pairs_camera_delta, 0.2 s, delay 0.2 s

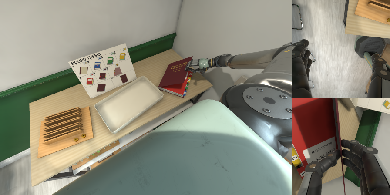R 319 -223 843, -73 3 68, -55 -62 -56, 0, tips 0 -8 144, 23 7 146, 0 7 146, -23 7 146. L -669 294 312, 0 53 85, 85 -45 27, 126, tips 0 76 145, 23 -74 147, 0 -74 147, -23 -74 147. Base. Head -32 58. Camera 1552, 0 -52 -85

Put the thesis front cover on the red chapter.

R: position x=+11 y=+14 z=+13 rotation rx=-1.7 ry=+2.8 rz=-1.8 thumb thumb_x=+0 thumb_y=+18 thumb_z=-10 index index_x=+0 index_y=-15 index_z=-8 middle middle_x=+0 middle_y=-14 middle_z=-7 ring ring_x=+0 ring_y=-16 ring_z=-8 | L: position x=+0 y=+0 z=+0 | base forward=+0 left=+0 turn_left=+0.0 | head pan=+0.1 tilt=+0.0
